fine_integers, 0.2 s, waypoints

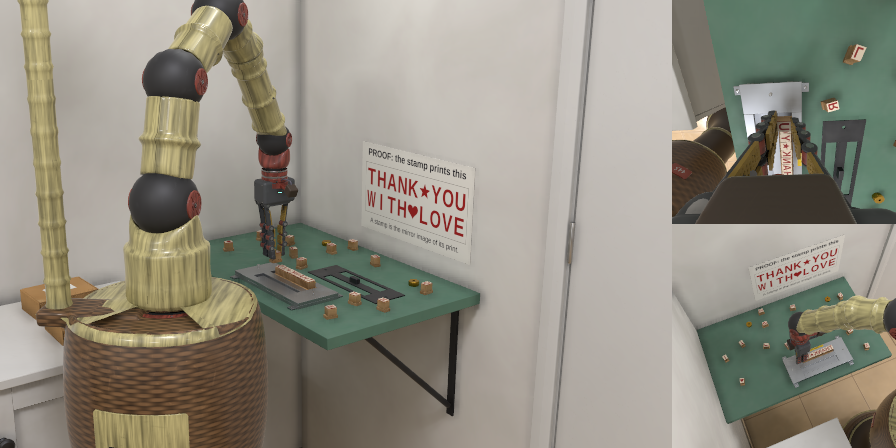R 562 -127 75, 0 0 -100, 65 -76 0, 21. Camera -1448 -416 723, 96 7 -28, 7 -100 1
56195,-12694,7452,-29418,-10914,36,2098

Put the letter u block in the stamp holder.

56086,-12705,6202,-29444,-10830,143,1014
